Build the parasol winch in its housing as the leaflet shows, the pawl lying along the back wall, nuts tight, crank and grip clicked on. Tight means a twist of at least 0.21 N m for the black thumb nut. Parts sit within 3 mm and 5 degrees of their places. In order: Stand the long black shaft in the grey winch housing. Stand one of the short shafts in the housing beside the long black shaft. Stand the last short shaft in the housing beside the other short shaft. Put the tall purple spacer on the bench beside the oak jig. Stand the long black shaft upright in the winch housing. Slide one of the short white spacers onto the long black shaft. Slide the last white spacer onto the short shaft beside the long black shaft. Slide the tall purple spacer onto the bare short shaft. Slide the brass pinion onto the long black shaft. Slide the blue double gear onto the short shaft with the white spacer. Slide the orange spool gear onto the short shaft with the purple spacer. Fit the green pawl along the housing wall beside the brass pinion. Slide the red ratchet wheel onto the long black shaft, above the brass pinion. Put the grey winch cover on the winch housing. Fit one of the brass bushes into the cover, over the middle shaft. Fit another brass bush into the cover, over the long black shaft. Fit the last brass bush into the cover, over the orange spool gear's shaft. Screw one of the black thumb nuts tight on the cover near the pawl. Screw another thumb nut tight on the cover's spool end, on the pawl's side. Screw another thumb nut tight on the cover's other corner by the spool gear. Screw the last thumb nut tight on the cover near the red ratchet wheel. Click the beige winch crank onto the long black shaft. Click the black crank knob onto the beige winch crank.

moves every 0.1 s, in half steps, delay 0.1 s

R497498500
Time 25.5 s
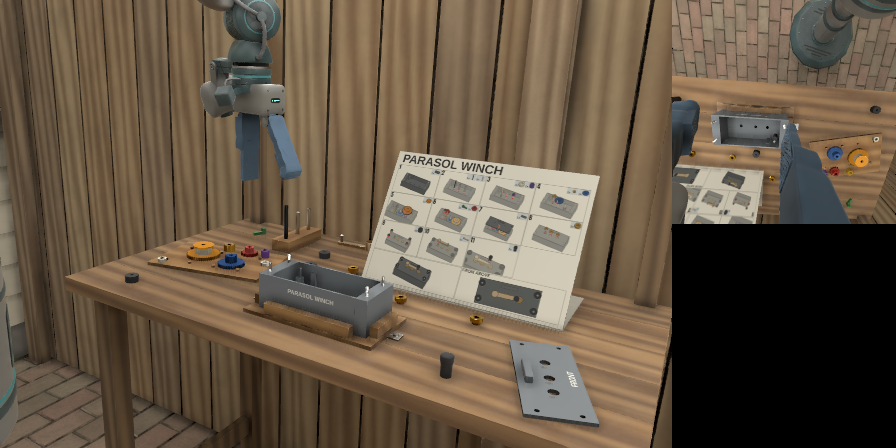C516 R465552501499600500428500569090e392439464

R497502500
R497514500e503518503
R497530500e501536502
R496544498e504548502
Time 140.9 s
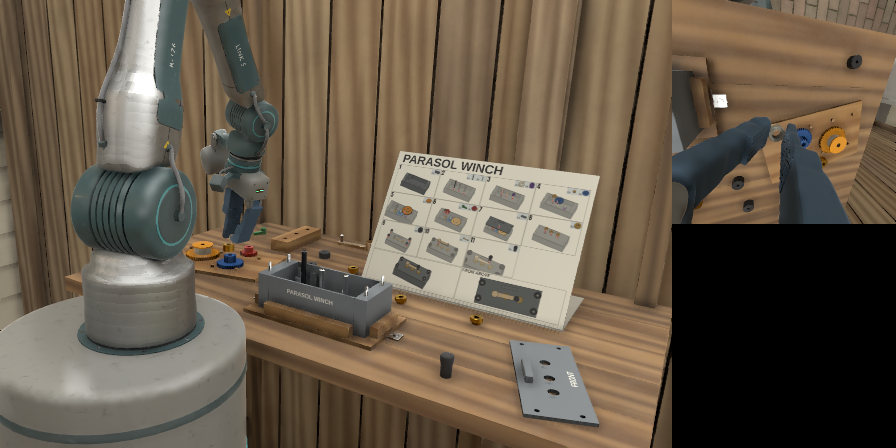C516 R452590541481596520434473570018e443453473

R599480441499532498500
R599480441497532497500
R599482441497530497500
R600486440497530497500
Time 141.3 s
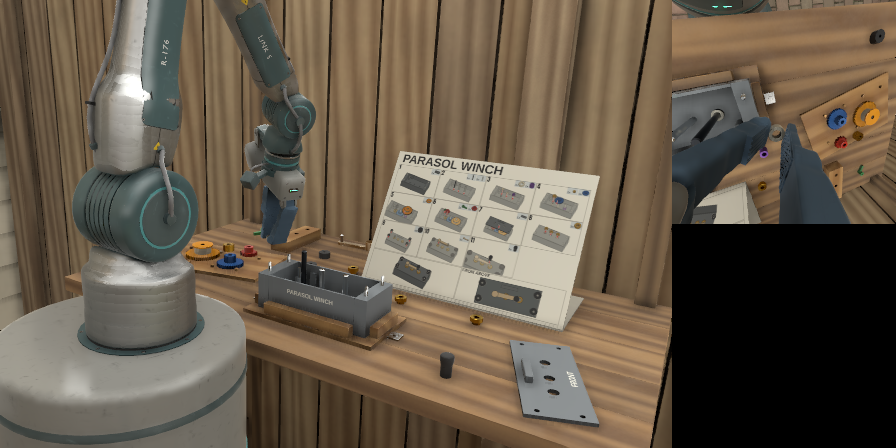C516 R473586529486596523452473583018e444452463

R599492441497528497500
R587510448497522497500
R570526456496514498500
R549530471
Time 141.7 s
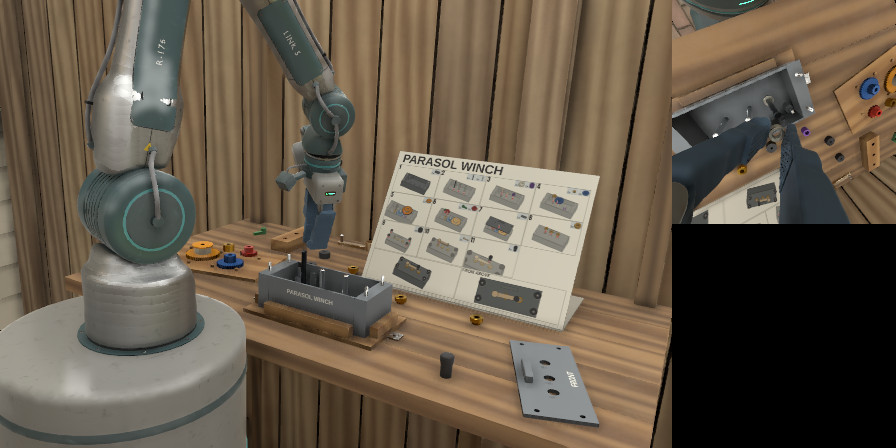C516 R493585517491596526469473591018e449452461

R527522483499502498500
R511512491
hold
hold
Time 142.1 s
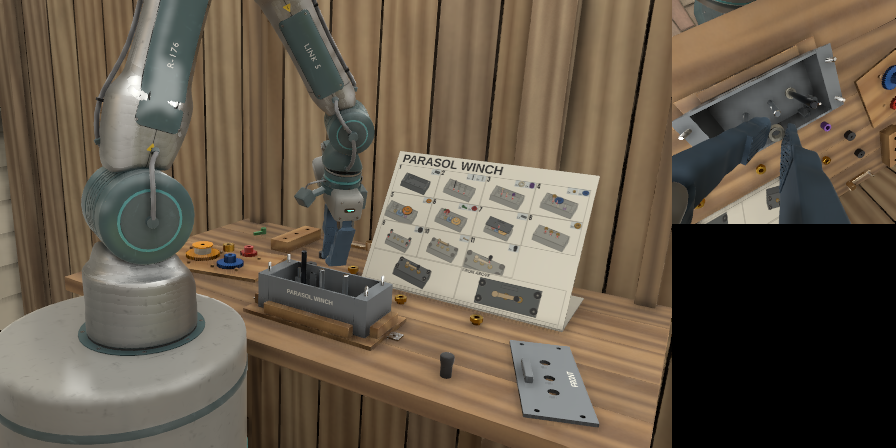C516 R500590513492596525472473592018e455453463

hold
hold
hold
R497498500
hold
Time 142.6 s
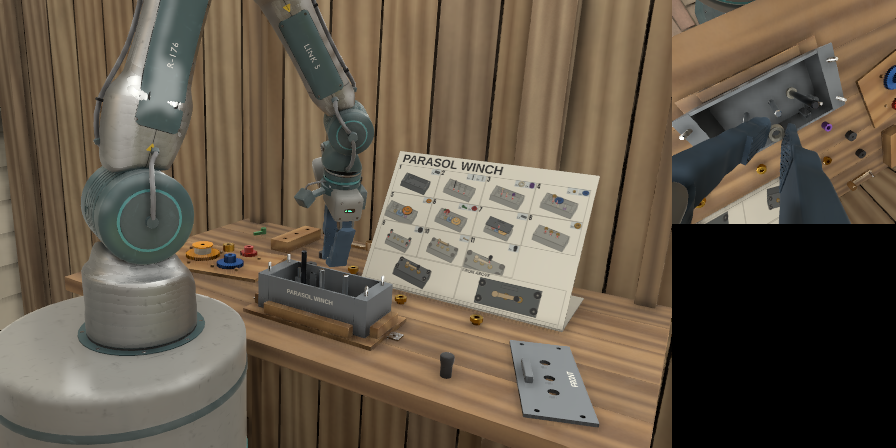C516 R500590513492597525472474592018e455453463

R497498500
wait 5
R489500496
R481504495
R478510495
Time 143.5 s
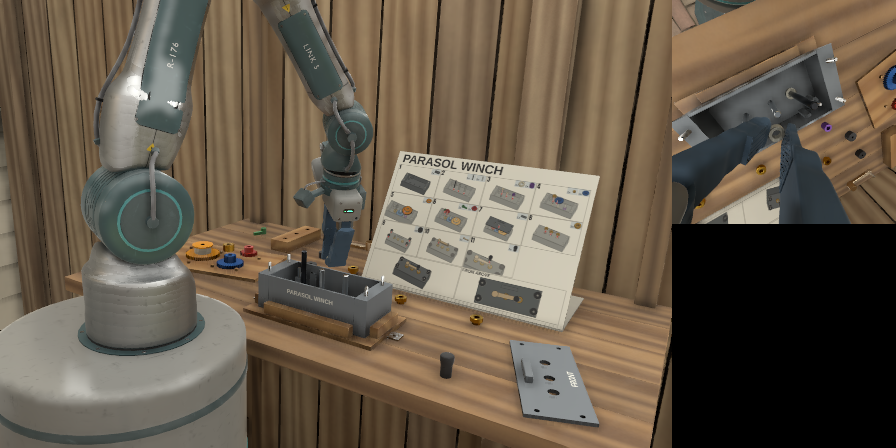C516 R499590513492597525472474592018e455453463

R481514495
R488514494
R495514497
R499514498
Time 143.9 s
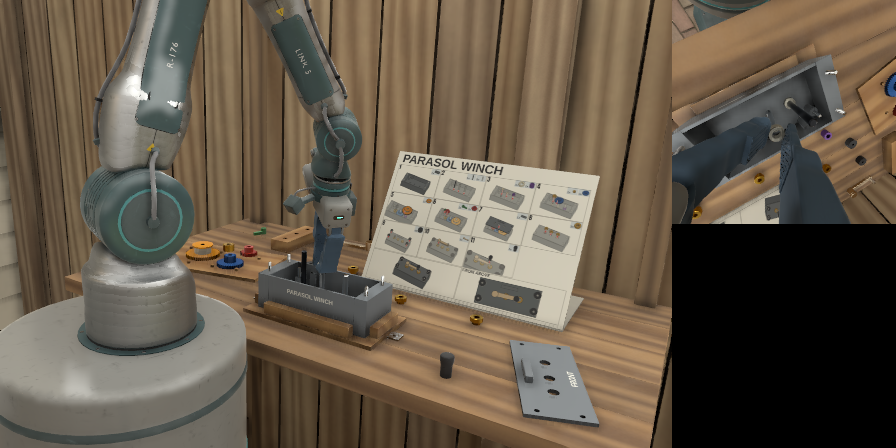C516 R496593512492597525472474592018e455453464

R499512498
R499506498
hold
hold
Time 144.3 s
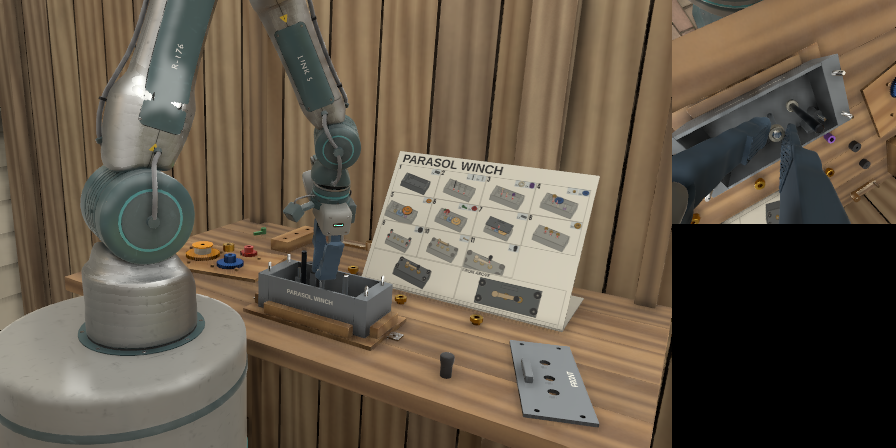C516 R496596512492597525472474592018e457454465

R497508500496500498500
R499518498492500496500
R499524498479500493500
R499526496470500491500
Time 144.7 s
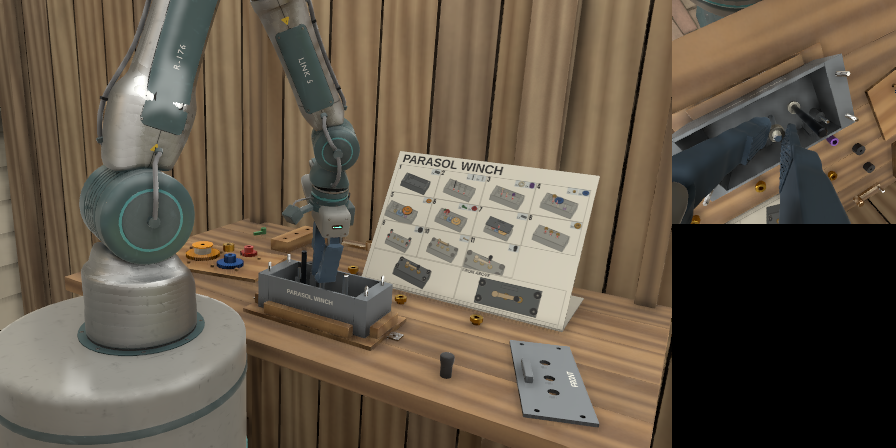C516 R495598512493597522472477593018e459455467

R499534498475500492500
R500540500488502494500
R499538498
R499528498500500500505
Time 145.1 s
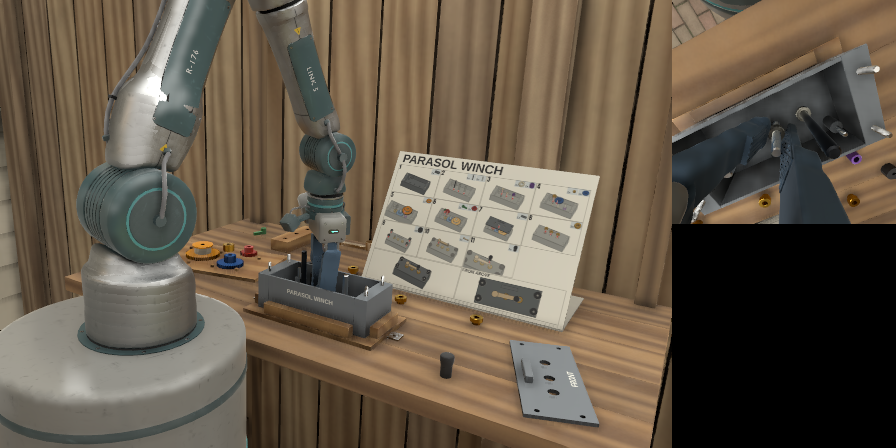C516 R496606512498600505471494596018e463458476

R499514498
hold
hold
hold
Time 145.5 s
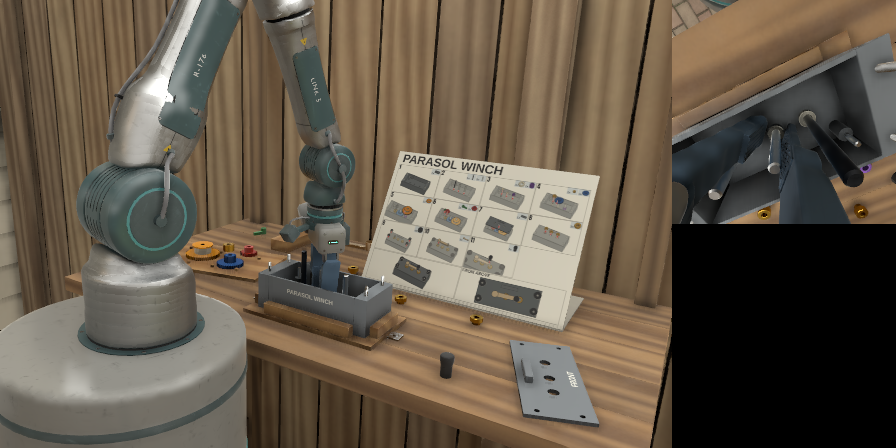C516 R496609512498600505471494596023e465460479

hold
hold
R497490500496500498500
R497476500493500498500
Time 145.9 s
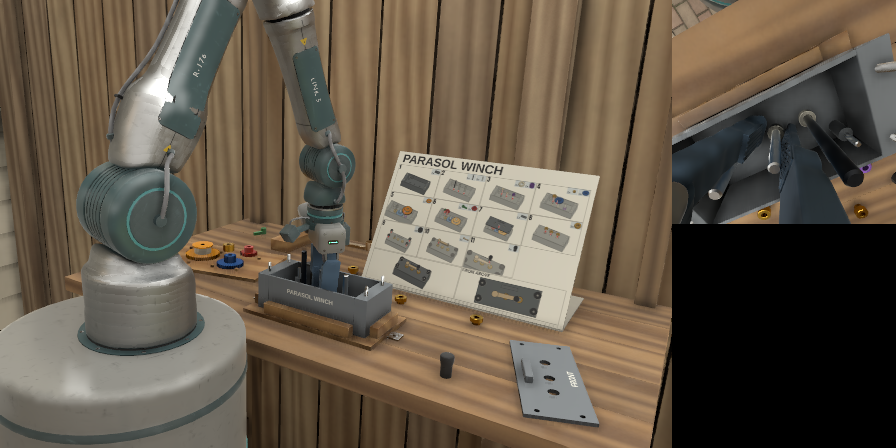C516 R496609512498600505471494596023e465460479

R497448500495500497500
R499426498
R498418504
R498428514500500500504
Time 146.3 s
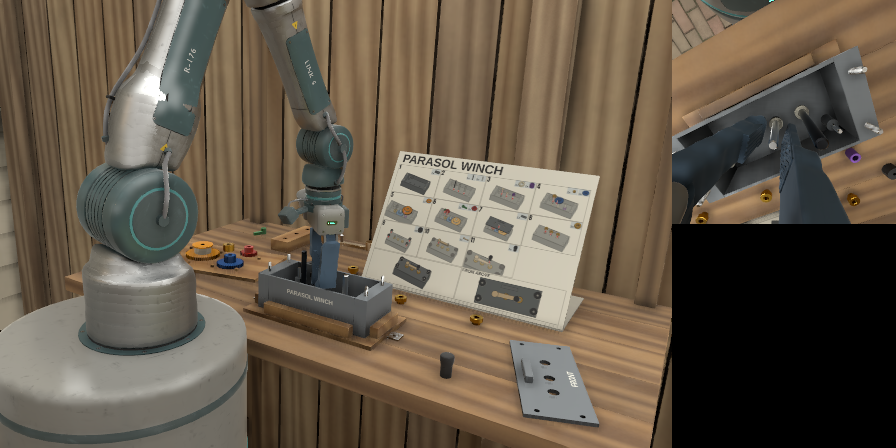C516 R495600512500600502471498596023e458456473

R500458541
R498490568498500501500
R495518586
R494530595
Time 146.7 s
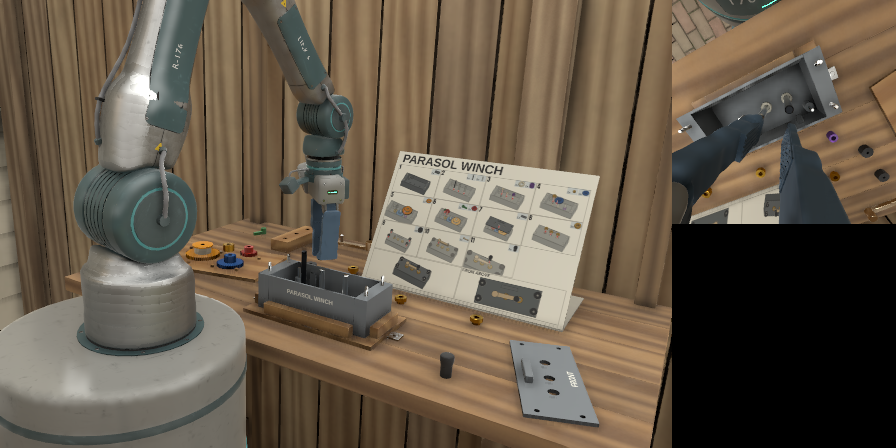C516 R495590520500600501471499596027e454455472

R491538594
R490542593500500500500
R488542581
R490538567
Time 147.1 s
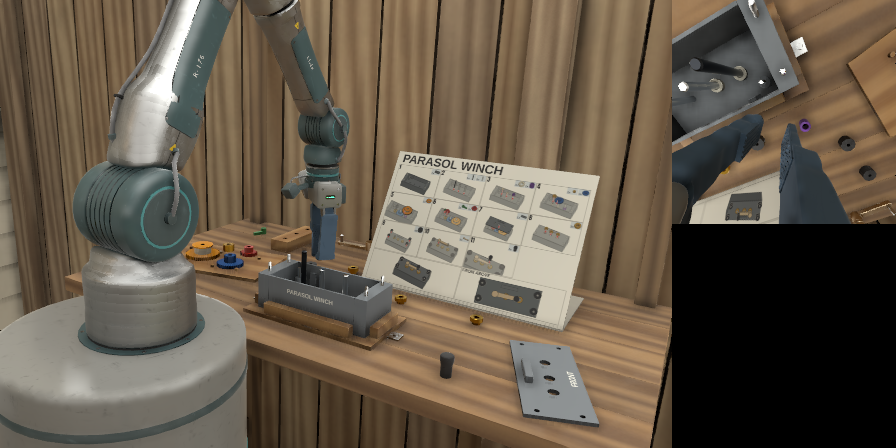C516 R494598540500600499471501596027e460462489

R492526545
R494516525
R498506510
hold
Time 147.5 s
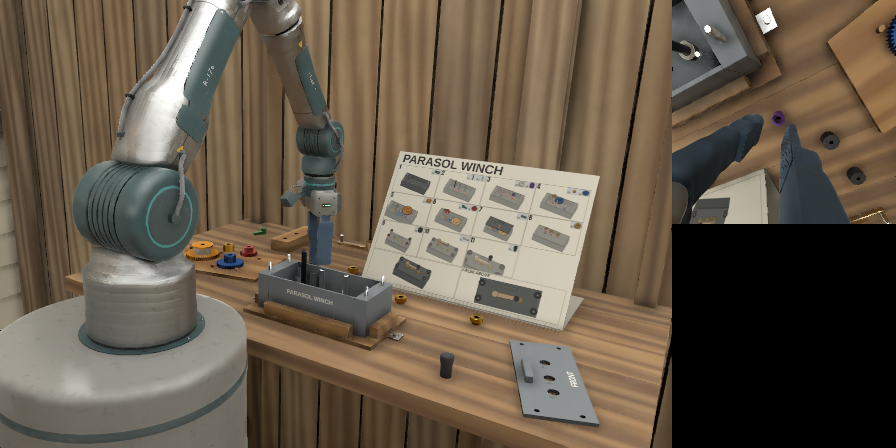C516 R492605551500600499471501596027e462467498

hold
hold
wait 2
R500496497
hold
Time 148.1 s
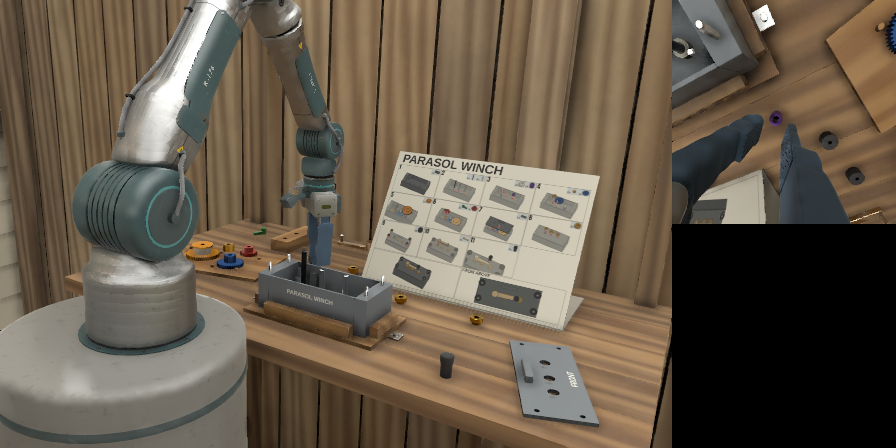C516 R492605552500600500471500596027e462468499

R500498497
hold
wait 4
R496508495
R492520493
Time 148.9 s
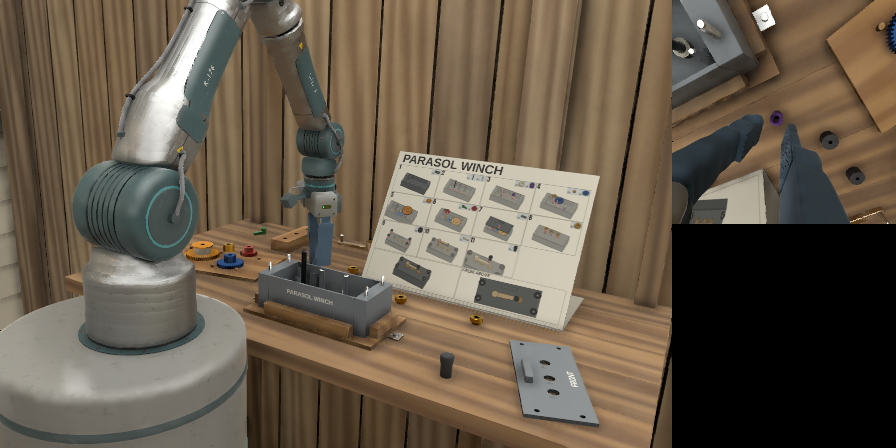C516 R493606552500600500471500596027e462468498

R492534493
R493540495
R496536495
R499522498
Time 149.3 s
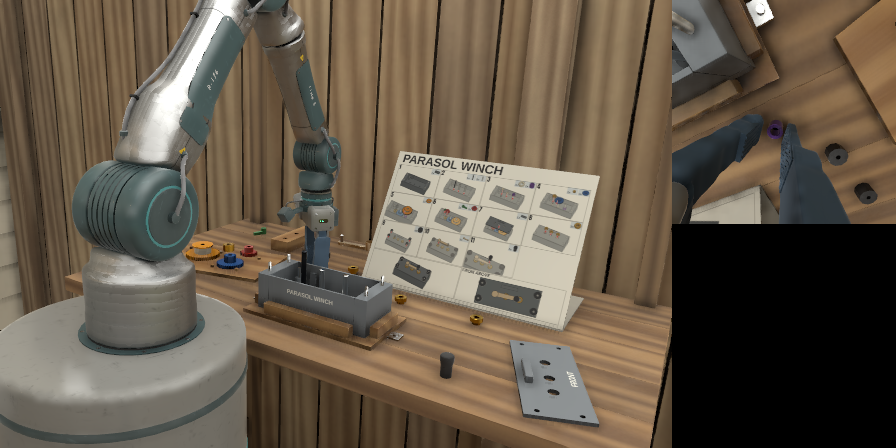C516 R491613551500600500471500596027e464470502

R499508498
R499500498
hold
R500498497500500500488
hold
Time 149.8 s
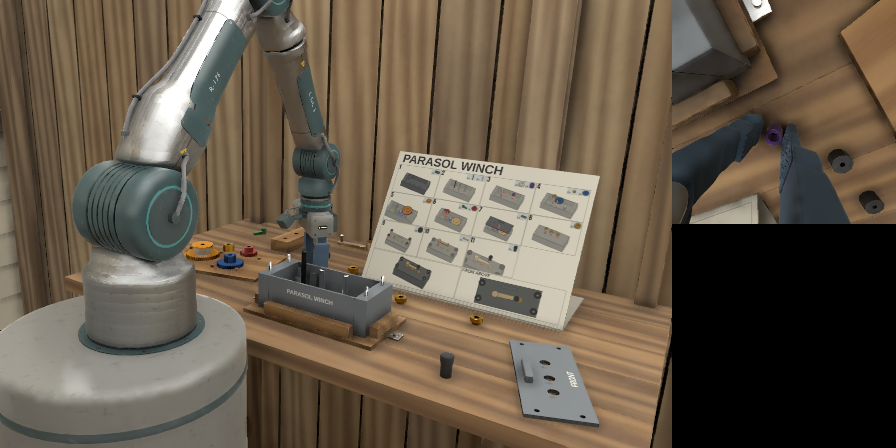C516 R491616551500600500471500596027e465472504

hold
hold
hold
hold
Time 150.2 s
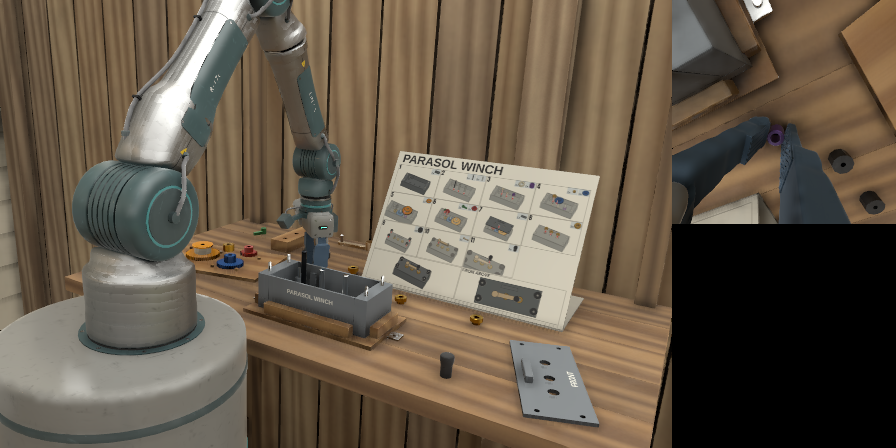C516 R491616551500600500471500596019e465472504

R499498498500500500495
hold
hold
hold
R502484496
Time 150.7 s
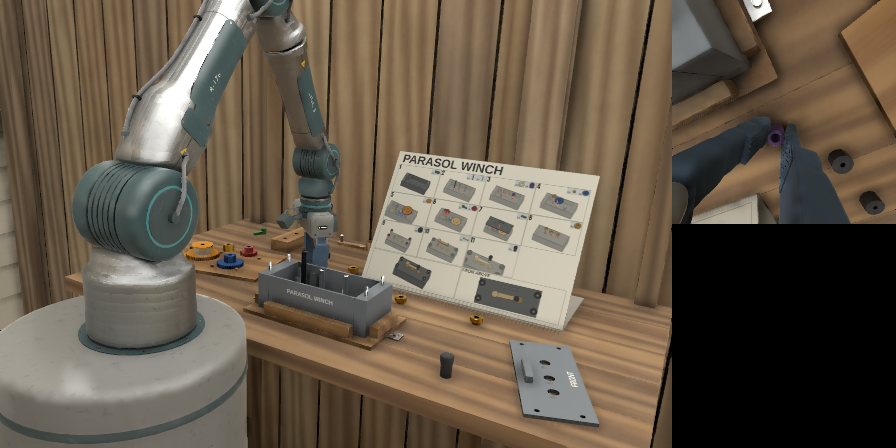C516 R491616551500600500471500596019e465472504

R505470491
R515456470
R525450449
R533442432
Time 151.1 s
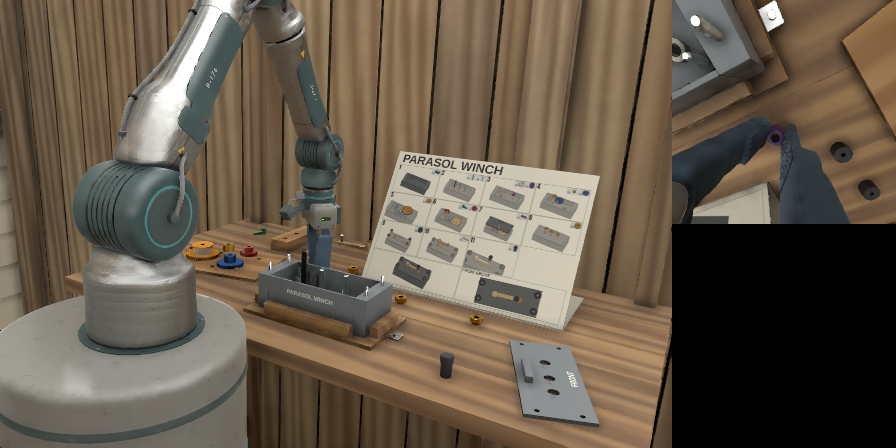C516 R493609547500600500471500596019e464469500

R538438423
R539440417
R537448412
R536458407
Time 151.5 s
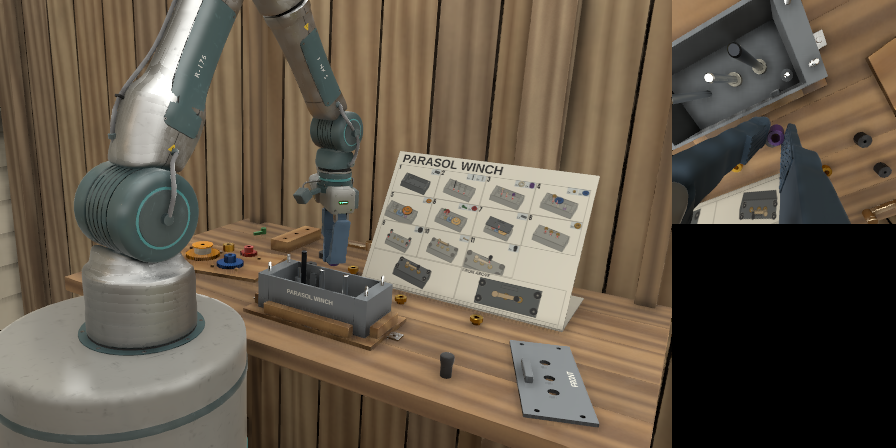C516 R501597531500600501471499596019e462461484

R534466406
R529474412
R523482423
R516488446
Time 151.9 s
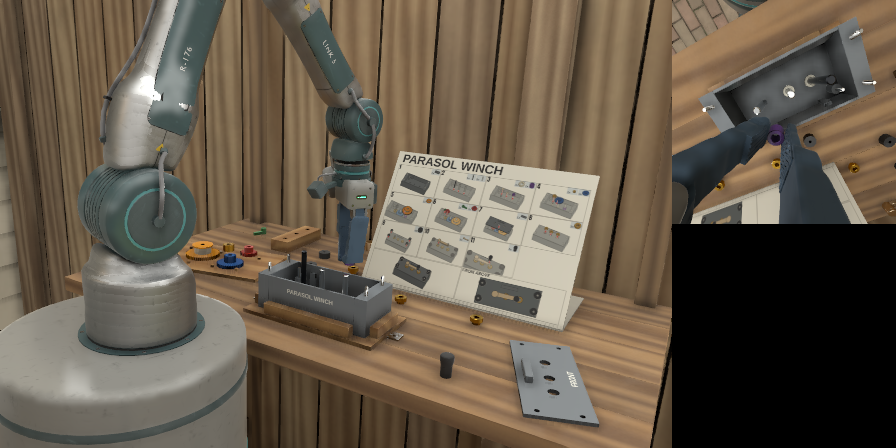C516 R508590512499600501471499596019e459456471

R509492467
R505494483
R501498494
hold
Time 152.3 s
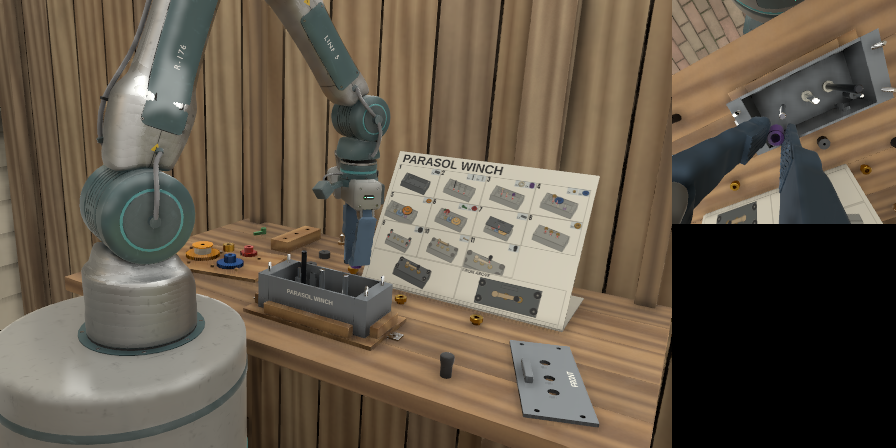C516 R510589505500600500471500596019e458455467

hold
hold
hold
hold
R497498500
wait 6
R489500499
R480504498
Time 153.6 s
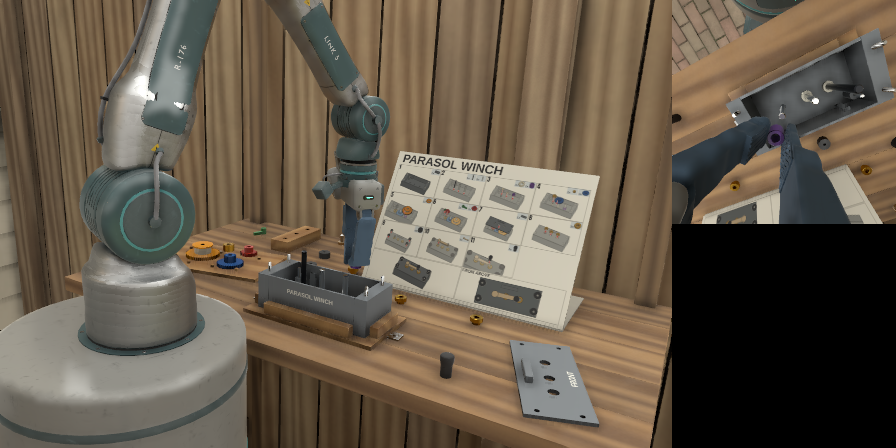C516 R510589506500600500471500596019e458455467

R478510495
R481514495
R489516499
R494516499
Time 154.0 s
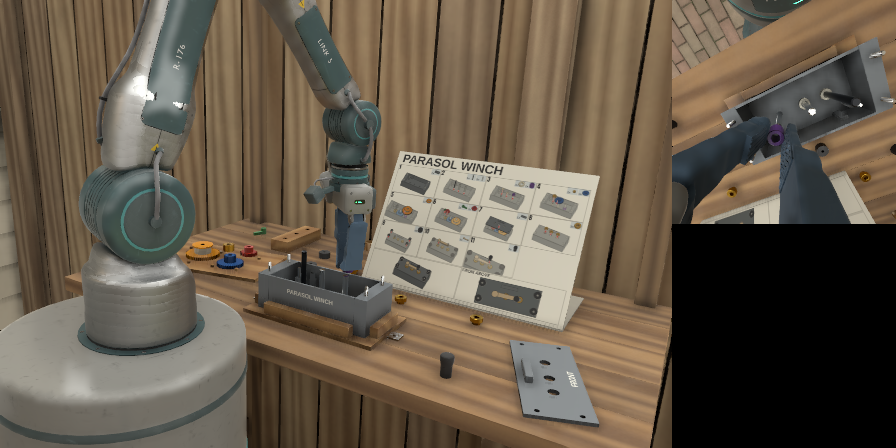C516 R506592505500600500471500596019e457455467

R499514498
R499510498
R499506498
hold
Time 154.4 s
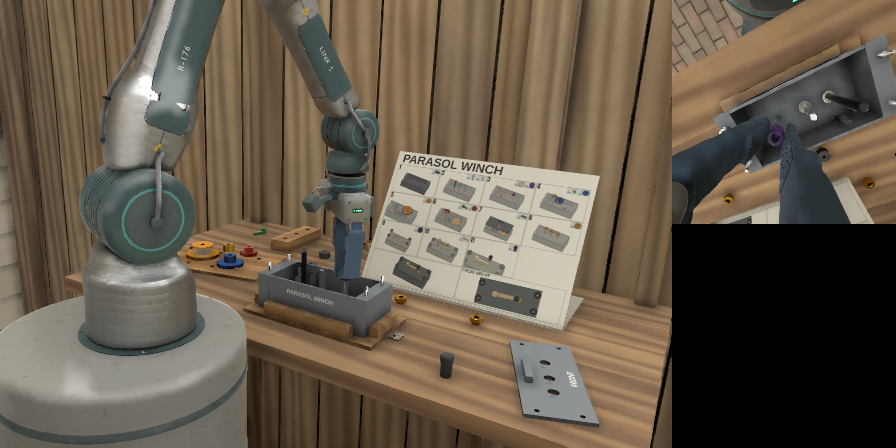C516 R506595505500600500471500596019e459455469

hold
hold
R499512498
R499528498
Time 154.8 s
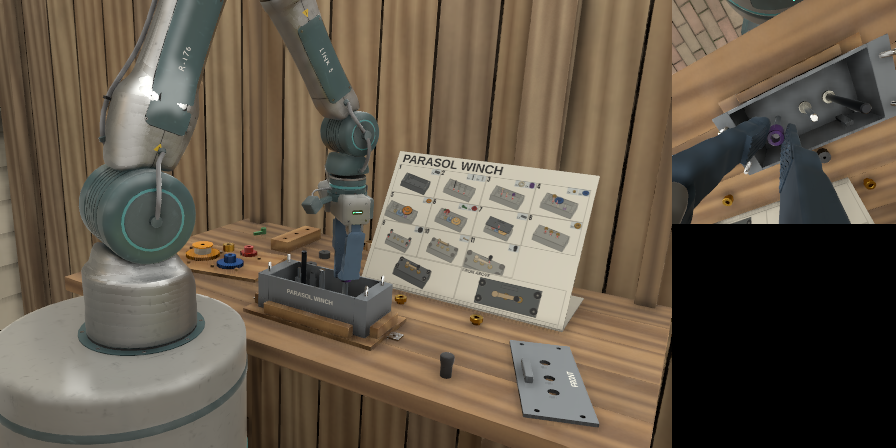C516 R506596505500600500471500596019e460456469

R498546501
R497556500
R497546500
R499528498502500499510
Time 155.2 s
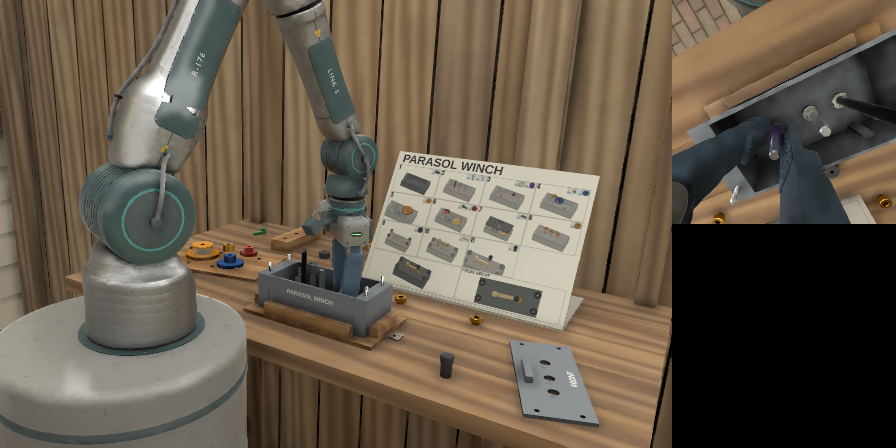C516 R506606505499600499471500596019e467459475

R499510498502500499505
R499502498
hold
hold
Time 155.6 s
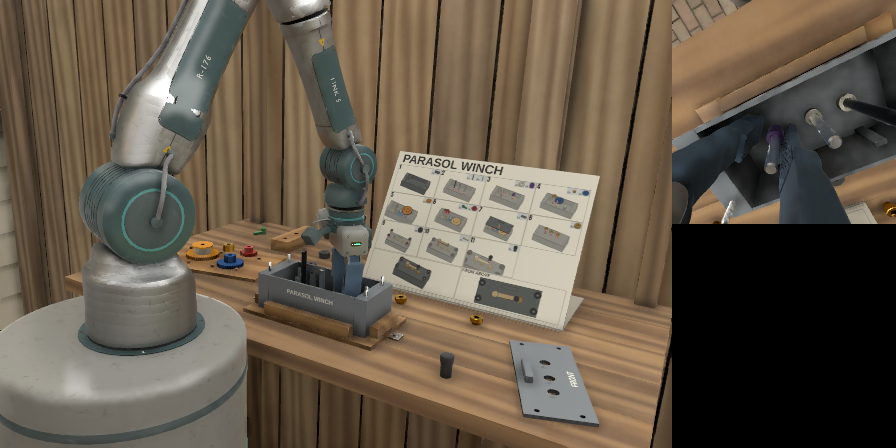C516 R506609505500600500471500596024e470461477

hold
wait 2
R497480500
R497460500
R497432500
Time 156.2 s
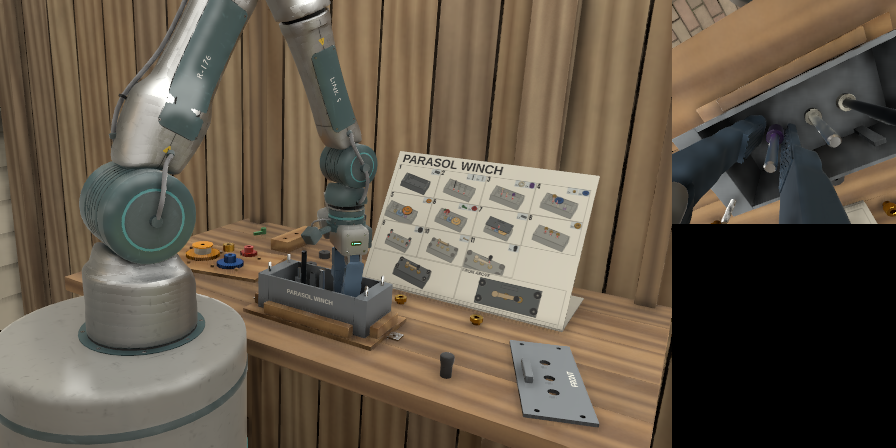C516 R506608505500600500471500596024e469460476

R495414504
R488418517
R475438536498498501509
R460468563
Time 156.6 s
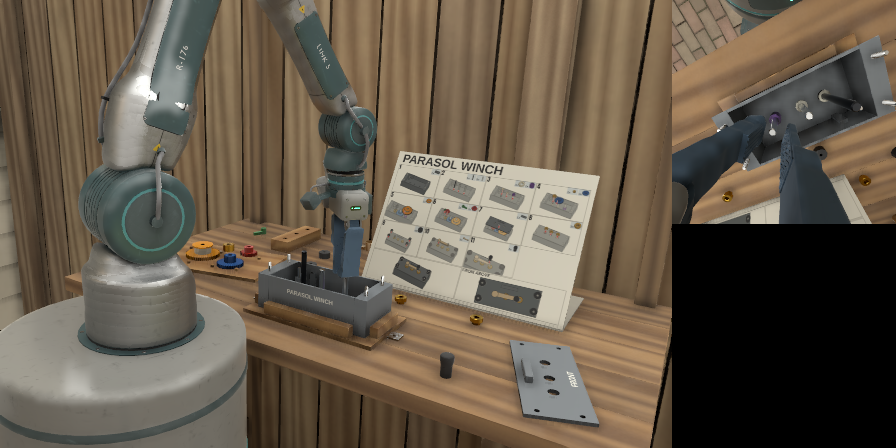C516 R505592507500600500471500596024e457455468

R447494584
R440506594
R438508596501498502500
R437510594
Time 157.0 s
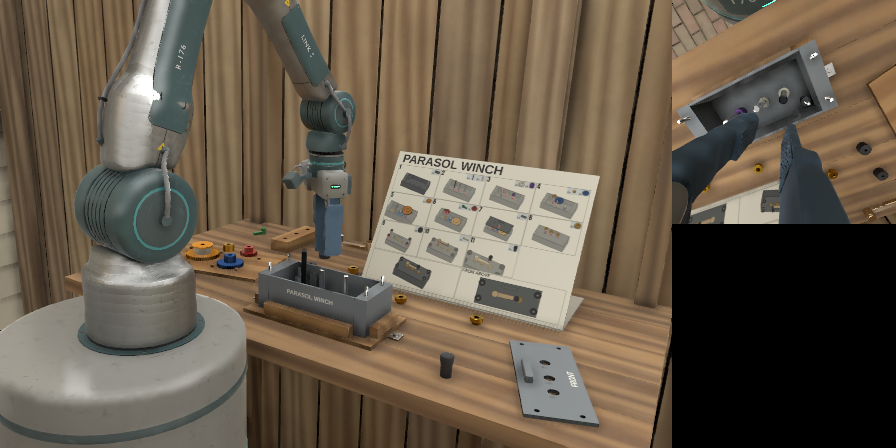C516 R495589523500600499470501595033e453455473

R437510594503498500500
R436512593503498500500
R435514591
R433516589503498503500
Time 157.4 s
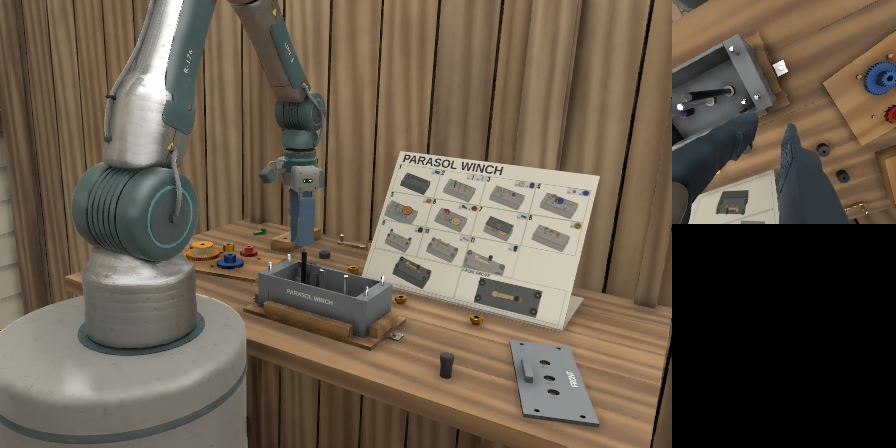C516 R482591543501600499469501595033e451458485

R431516589503496503500
R431516586
R430518585503498500500
R428520583503498500500
